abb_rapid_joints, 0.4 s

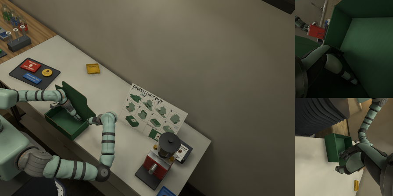R joints 46 59 -25 103 134 -99 -53, 461 -202 1019, 34 16 -93, -49 87 -3, 30, tips 12 18 104, 18 61 106, 4 61 105. L joints 46 25 -43 95 79 -78 -23, 479 -8 884, 32 -1 -95, 7 100 2, 81, tips 13 11 103, 18 -89 104, 4 -90 105. Torso joints 280. Base. Camera -137 -732 2316, 59 24 -77, 57 -80 19
T_ROB_R: MoveAbsJ [45.8,58.7,-25.5,103.2,134.3,-99.1,-53.1], vmax, fine, tool0;
T_ROB_R: g_MoveTo 30.5;
T_ROB_R: Set_thumb [12.4,18.0,104.4];
T_ROB_R: Set_index [17.7,61.1,105.6];
T_ROB_R: Set_middle [3.7,60.9,105.4];
T_ROB_L: MoveAbsJ [46.5,24.8,-43.1,95.0,79.2,-77.6,-22.6], vmax, fine, tool0;
T_ROB_L: g_MoveTo 80.6;
T_ROB_L: Set_thumb [13.4,10.8,103.0];
T_ROB_L: Set_index [17.7,-88.8,104.3];
T_ROB_L: Set_middle [3.7,-89.9,105.1];
Set_torso [280.5];
Set_base [0.0,0.0,0.0];

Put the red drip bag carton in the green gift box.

T_ROB_R: MoveAbsJ [47.6,58.7,-26.4,100.1,137.1,-101.9,-55.0], vmax, fine, tool0;
T_ROB_R: g_MoveTo 30.7;
T_ROB_R: Set_thumb [12.6,18.0,105.2];
T_ROB_L: MoveAbsJ [51.9,21.9,-41.6,81.8,83.6,-75.6,-32.0], vmax, fine, tool0;
T_ROB_L: g_MoveTo 80.5;
T_ROB_L: Set_thumb [13.1,10.7,103.1];
T_ROB_L: Set_index [17.7,-89.0,104.2];
T_ROB_L: Set_middle [2.8,-90.0,105.3];
Set_base [-0.1,0.2,0.0];
